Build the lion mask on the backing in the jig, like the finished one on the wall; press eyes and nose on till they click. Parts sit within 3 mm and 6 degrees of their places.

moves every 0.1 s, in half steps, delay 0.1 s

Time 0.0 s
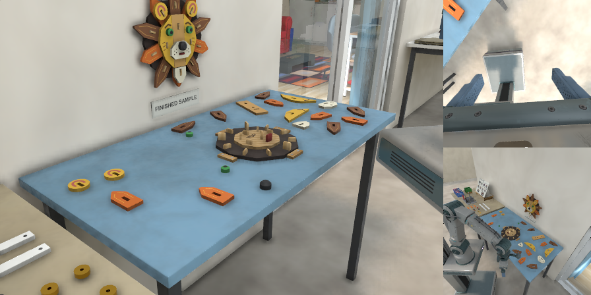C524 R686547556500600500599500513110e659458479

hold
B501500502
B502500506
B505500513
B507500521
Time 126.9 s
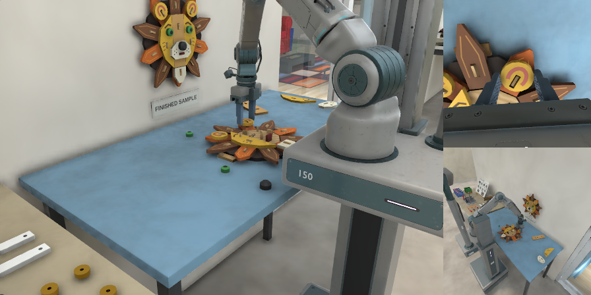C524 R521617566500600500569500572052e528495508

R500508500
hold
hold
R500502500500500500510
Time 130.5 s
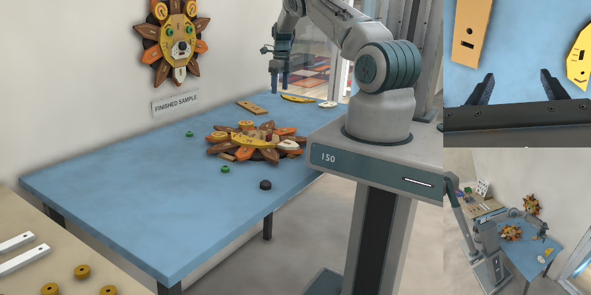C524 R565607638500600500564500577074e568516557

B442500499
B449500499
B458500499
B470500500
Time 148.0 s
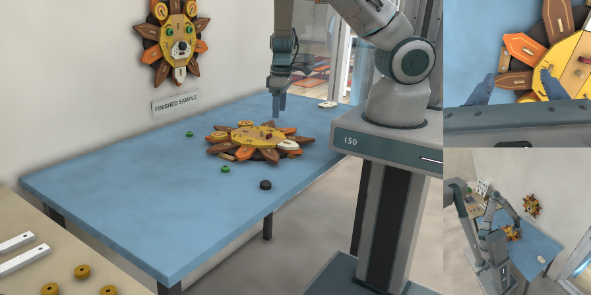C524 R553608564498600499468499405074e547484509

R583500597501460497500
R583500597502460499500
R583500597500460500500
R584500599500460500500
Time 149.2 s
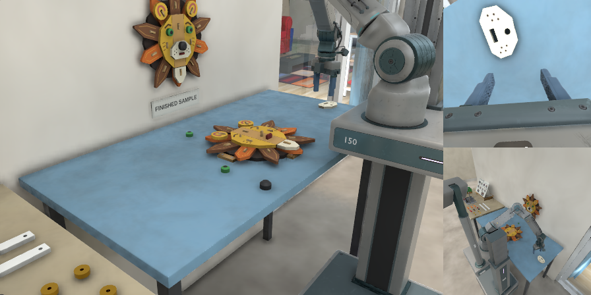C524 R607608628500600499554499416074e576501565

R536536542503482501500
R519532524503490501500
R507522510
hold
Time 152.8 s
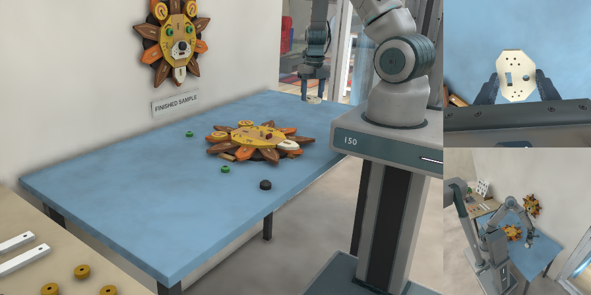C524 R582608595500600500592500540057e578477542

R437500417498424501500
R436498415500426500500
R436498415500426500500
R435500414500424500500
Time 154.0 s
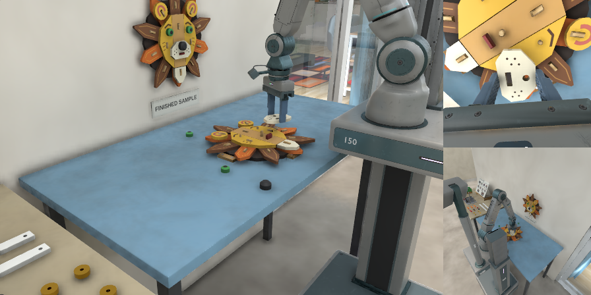C524 R541607540500600500448500585057e570470518

R465506451498456501500
R480508472498474501500
R489510487500488500500
hold
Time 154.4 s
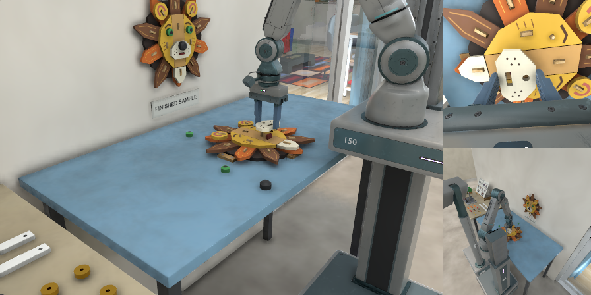C524 R535609531500600500426500567057e567471516

hold
hold
R500500500
hold
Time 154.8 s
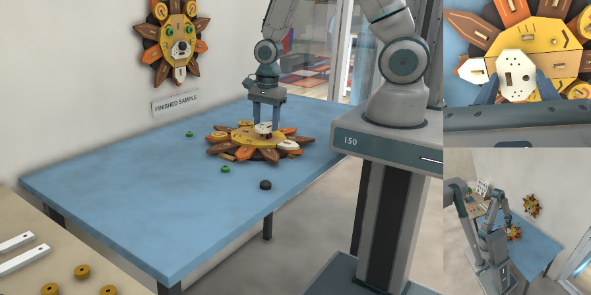C524 R534609531500600500425500566057e567471516

R501506502
R500510504
R500510504
R501510502
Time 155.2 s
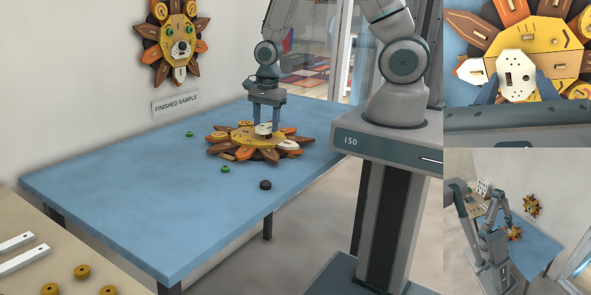C524 R534611532500600500425500566057e565472517

R500510500
R500512500
R500514500
R502516499
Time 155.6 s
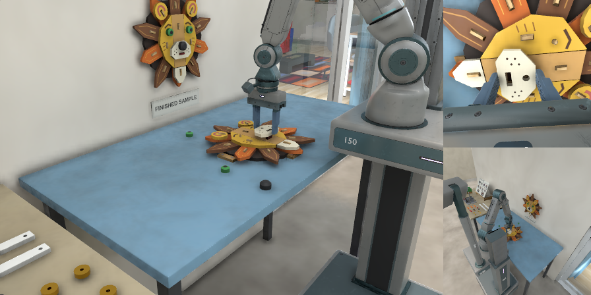C524 R534613532500600500425500566057e563474518

R500516500
R500516500
R500510500
hold
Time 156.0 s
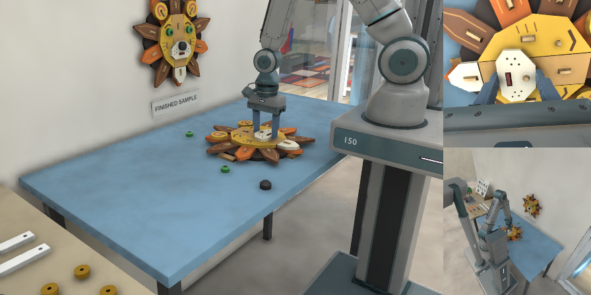C524 R534616532500600500425500566057e561476519

R500502500500502500500
hold
R500502500500500500510
R500502500500500500508
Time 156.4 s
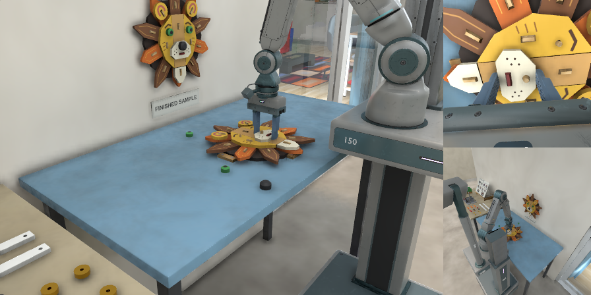C524 R534617532500600500426500567057e561476519

hold
hold
R500496500
R500486500
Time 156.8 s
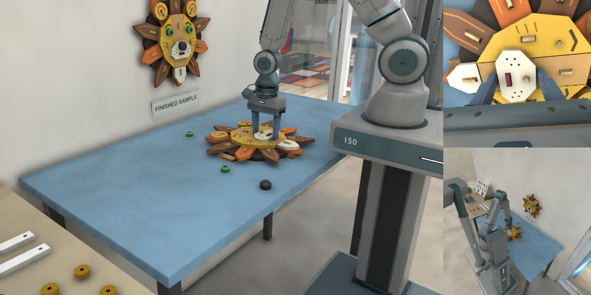C524 R534617532500600500426500567065e561476519

R499474498
R492462488
R481456476500500500476
R463468451
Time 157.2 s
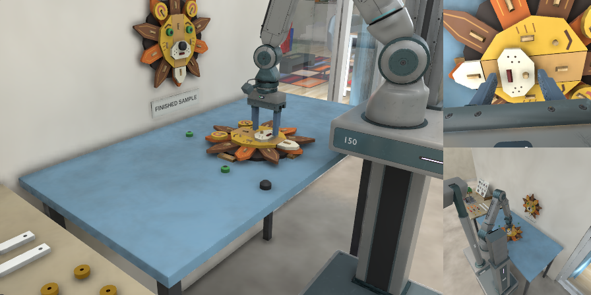C524 R533611530500600500426500567065e566471515

R445486429
R428498408
R420500397
R418500391
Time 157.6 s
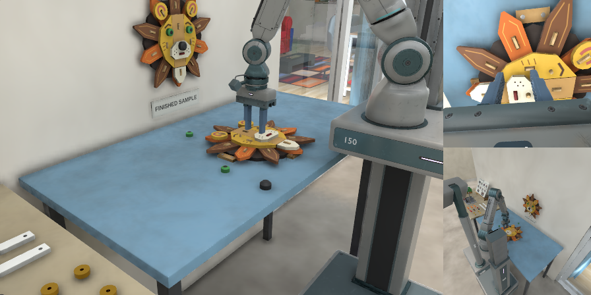C524 R520608514500600500426500567041e560473503

R419504395498498501500
R432516411
R449528432
R469530460
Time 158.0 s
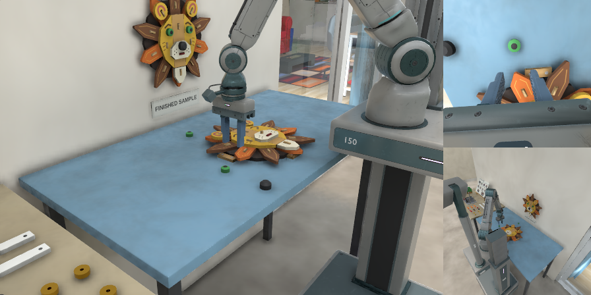C524 R505610493500600500425500566041e551479492

R485528483
R494516496
hold
hold
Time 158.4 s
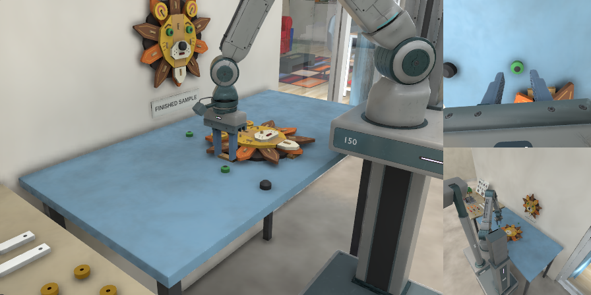C524 R501614489500600500425500566041e548482490

hold
R501514502
R502530499
R502542499
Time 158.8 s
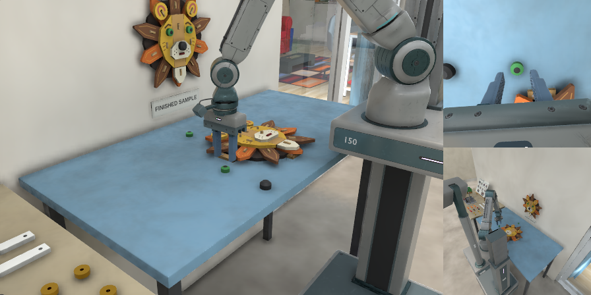C524 R501617489500600499425500566041e546484491

R502542499
R503532501
R500516500
R500506500
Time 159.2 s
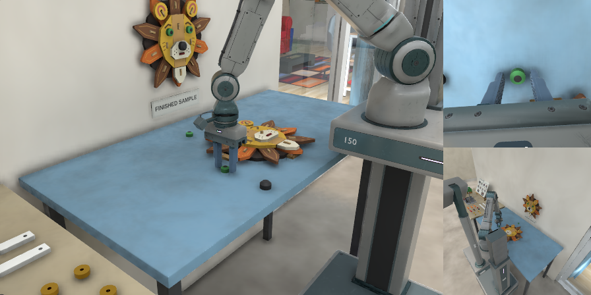C524 R502624489500600499425500566041e542488490

R500502500
hold
R500500500500500500460
hold
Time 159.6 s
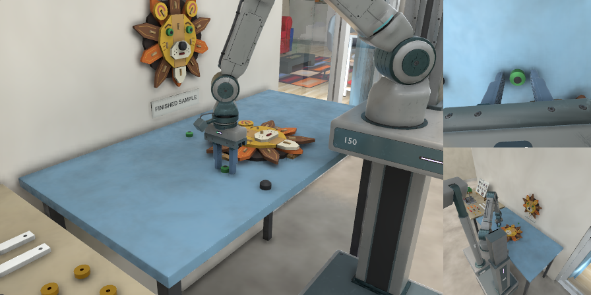C524 R501625489500600499425500566032e542488490

hold
hold
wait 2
R500488500
R501474502
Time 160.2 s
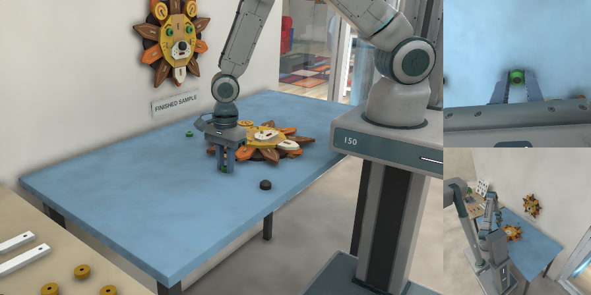C524 R501624489500600499425500566023e542488490

R503452512
R509438527e541458507
R515436553e546456522
R522446576e544462541
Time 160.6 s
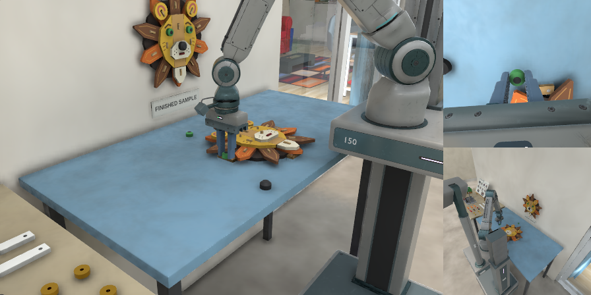C524 R503613493499600499425500566023e548482491

R529466599e536472556
R533484613e526484563
R534496615e520492564
R531500609e517498561
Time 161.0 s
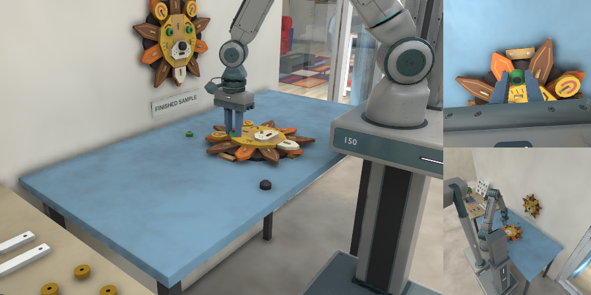C524 R510607518500600499425500566023e557476506

R527510587e508504552
R521520565
R512522539
R504520518
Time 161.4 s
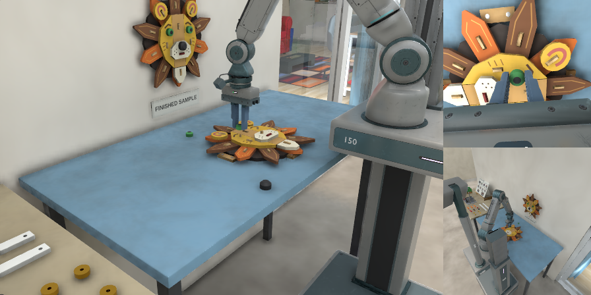C524 R515611533500600499425501566023e557478516

R501510506
hold
R502500499
hold
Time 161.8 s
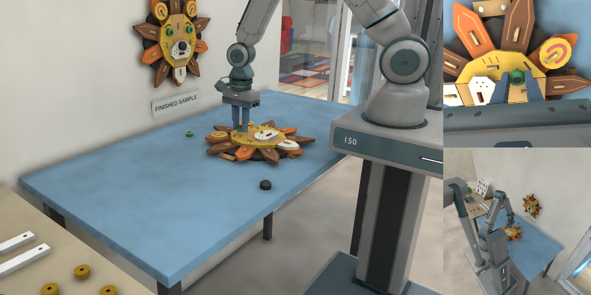C524 R515612534500600499425500566023e556478516

hold
hold
R499506503502500499500
R498510501
R500512500502500499500
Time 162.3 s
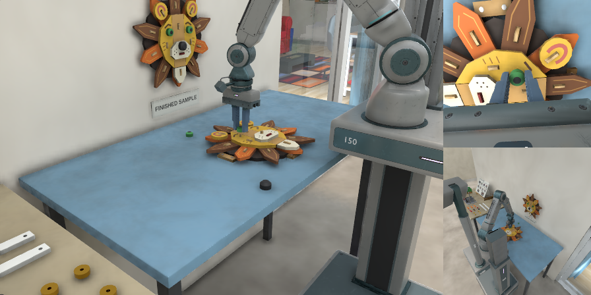C524 R515613534500600500425500566023e555479516

R500510500
R500510500
R499512498
R500512500
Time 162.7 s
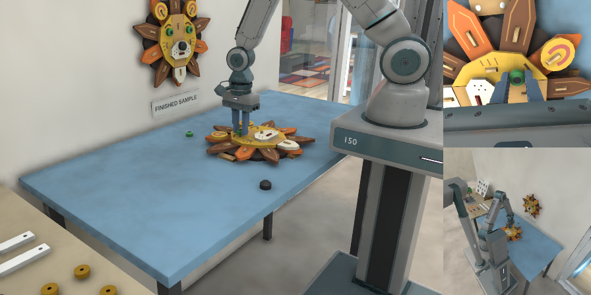C524 R515615534500600501425500566023e554480516

R500512500
hold
hold
R500504500500500500510
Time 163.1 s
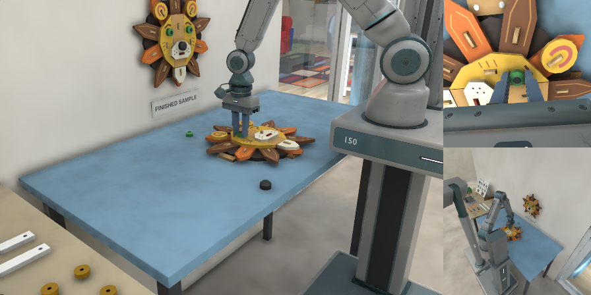C524 R515616534500600501425500566023e553481516

hold
hold
hold
R499498498
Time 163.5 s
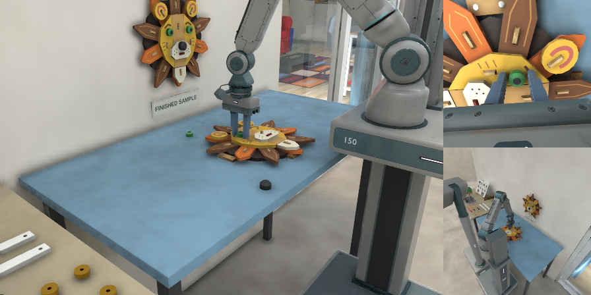C524 R515617534500600501425500566033e553482517

R499488498
R499478498
R500476500
R500484500
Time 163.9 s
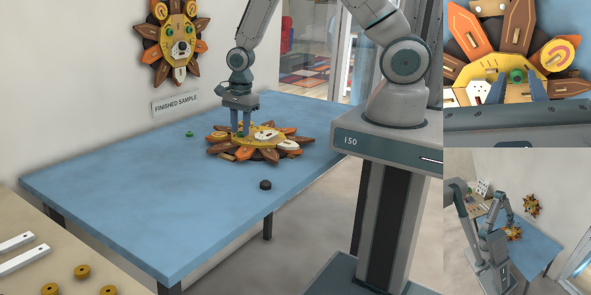C524 R515613533500600501425500566033e555479516

R500492500
hold
hold
R500500500500500500466
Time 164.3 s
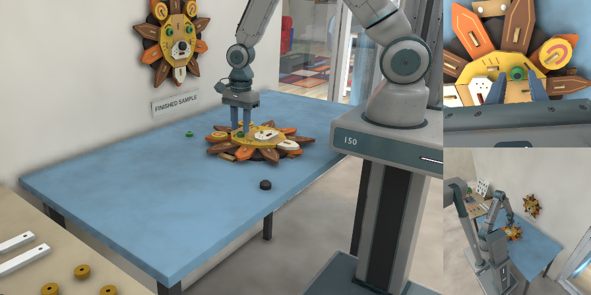C524 R515612533500600501425500566033e556479515

hold
hold
hold
hold
R500506500
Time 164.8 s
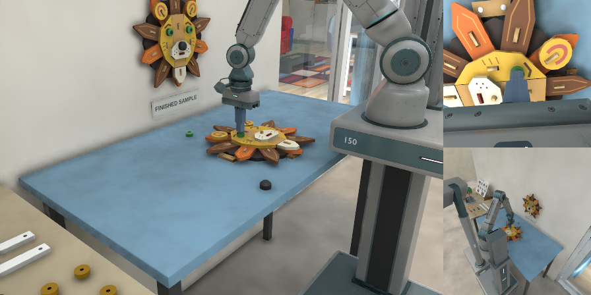C524 R515612533500600501425500566000e556479515

R500514500
R500518500
R500520500
hold
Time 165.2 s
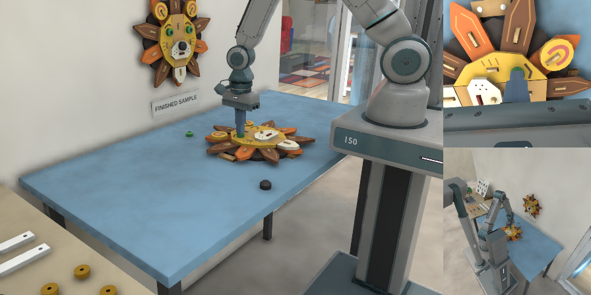C524 R515614533500600501425499566000e555480516

R501518502
R501508502
R501496502500500500533
R501494502
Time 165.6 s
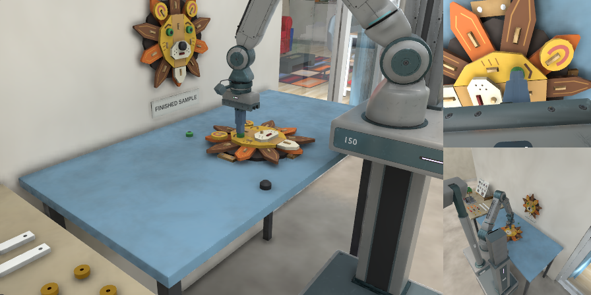C524 R515613534500600501425500566000e555479516

hold
hold
R499502498
R500512500
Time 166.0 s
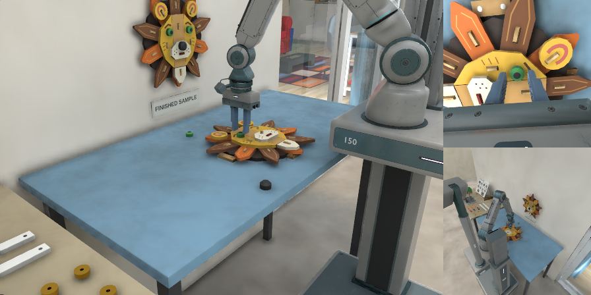C524 R515613534500600501425499566033e555479516

R500524500
R500520500
R499510498
hold
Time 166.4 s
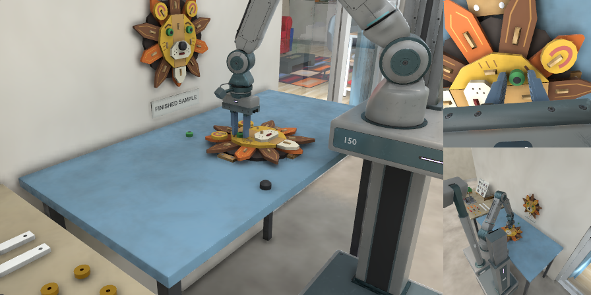C524 R515617534500600501425500566033e553481517

hold
R500500500500500500467
hold
hold
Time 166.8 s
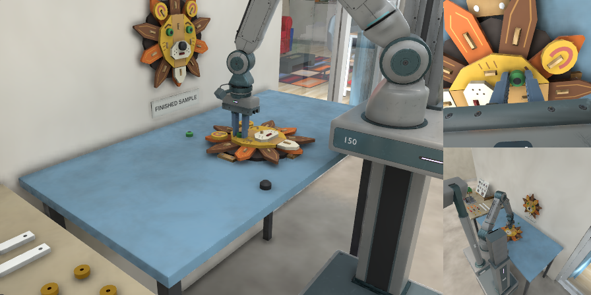C524 R515617533500600501425499566024e553481516

hold
hold
R500496500
R500494500
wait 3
R500494500500500500510
R500494500500500500508
hold
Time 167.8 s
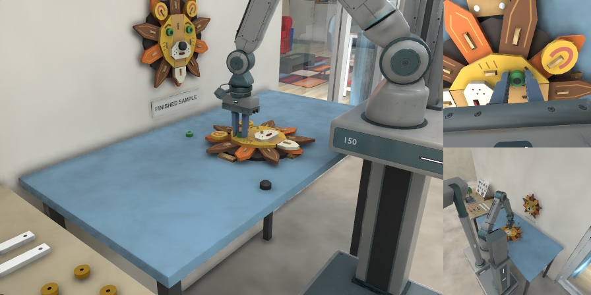C524 R515617533500600501425500566023e553481517

hold
R501496502
R503484501
R496470502
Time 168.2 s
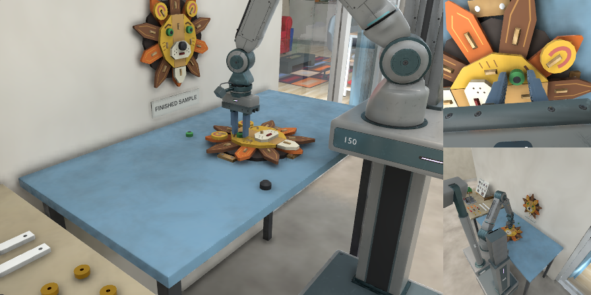C524 R514615534500600501425500566031e554480516

R487460506
R467464519500500500509
R445480534
R420494546
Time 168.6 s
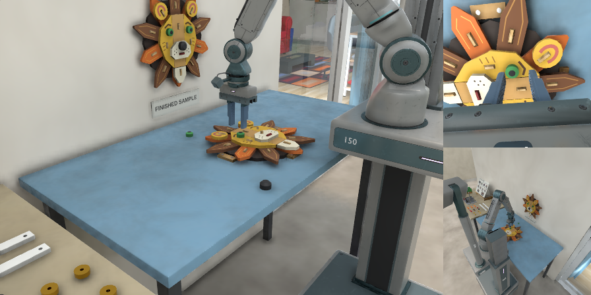C524 R511608535500600501425500566040e557478515

R400500556
R390502563
R391502564
R403510557
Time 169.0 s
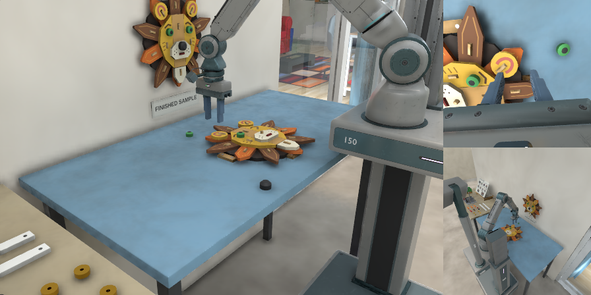C524 R488607549501600500425500566040e545492523

R421524543
R447532528
R472532516
R490520507
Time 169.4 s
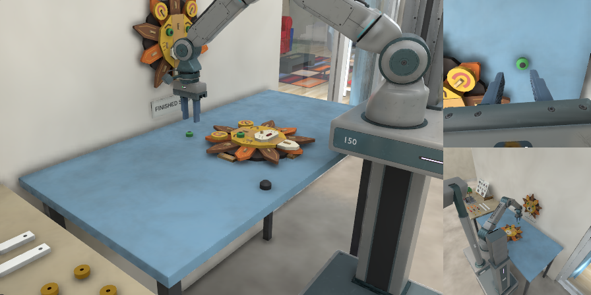C524 R473612557501600500425500566040e538504527

R496508502
hold
hold
hold
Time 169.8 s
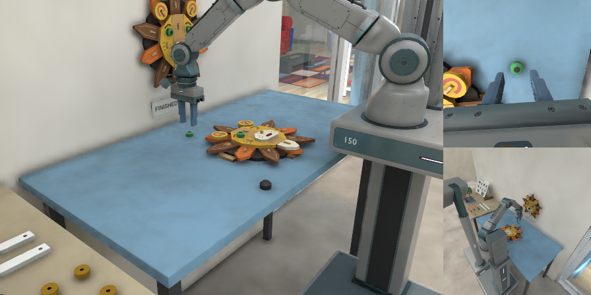C524 R473614558500600501425500566040e537505527

R502516499
R502532499
R501542502
R501542502
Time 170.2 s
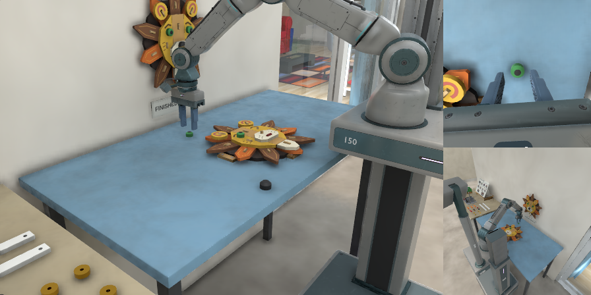C524 R473620558500600501425500566040e536508528

R502530499
R500516500
R500506500
hold
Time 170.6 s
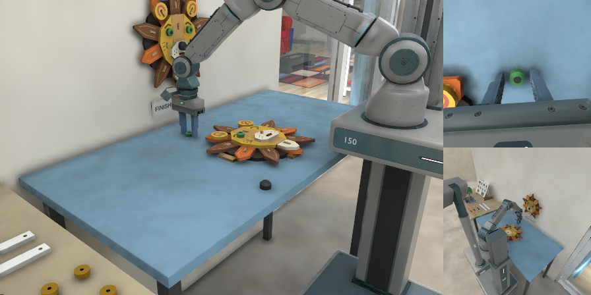C524 R473624558500600501425500566040e535511528

hold
R500500500500500500460
hold
hold
hold
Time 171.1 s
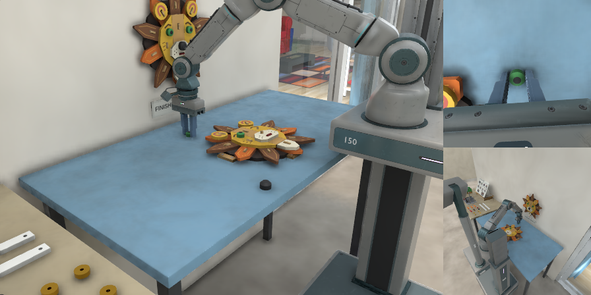C524 R473624558500600501425500566024e535511528

hold
hold
R500488500
R502474499
R510452497
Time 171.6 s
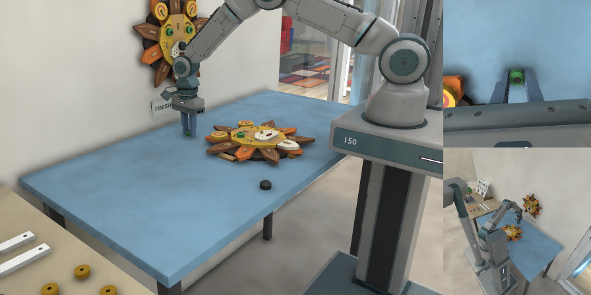C524 R473623558500600501425500566024e535511528

R523438497
R547436495
R573446491
R597464488
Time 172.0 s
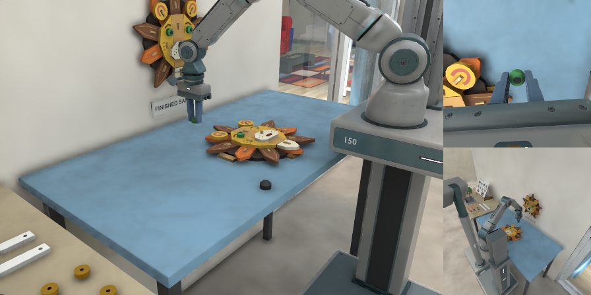C524 R483609556500600501425499566024e544496526

R614482487
R620494486
R622498485
R618500487
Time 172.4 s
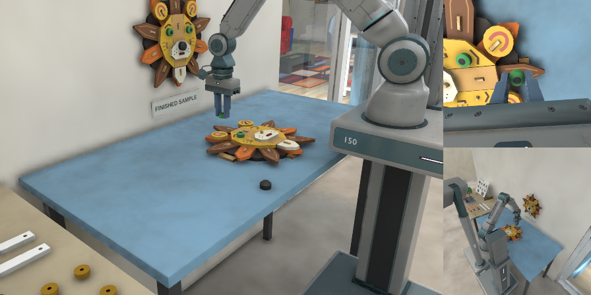C524 R508607553500600501425499566024e557482525

R611502486
R590510489
R567518492
R539522494
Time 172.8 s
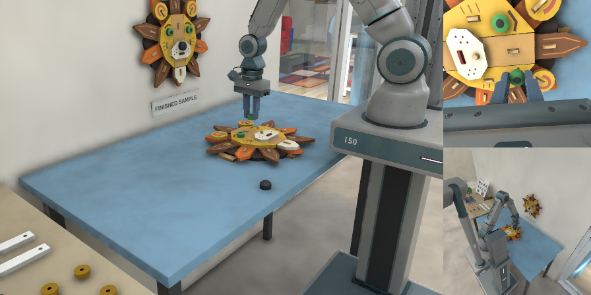C524 R528609551500600501425499566024e565476526

R519518497
R506510499
hold
hold
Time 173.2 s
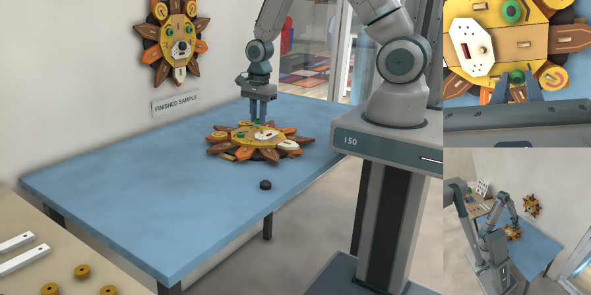C524 R530612551500600501425500566024e564476527

R498506501
R499512503
R501514502
R500512500
R500510500
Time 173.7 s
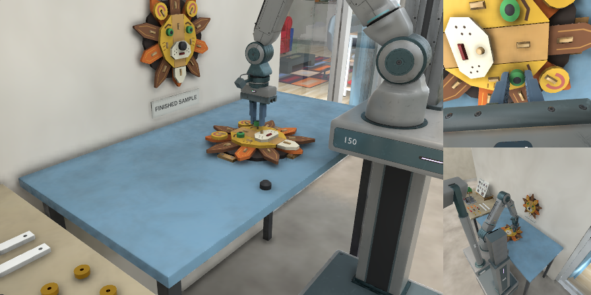C524 R530614551500600500425500566024e563478528

R500510500
R500512500
R500512500
hold
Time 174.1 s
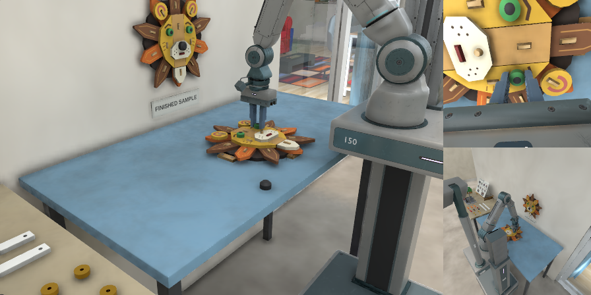C524 R530616551500600500425500566024e561479529

hold
hold
R500506500497500499510
R500506500497500499509
R500504500500500500500
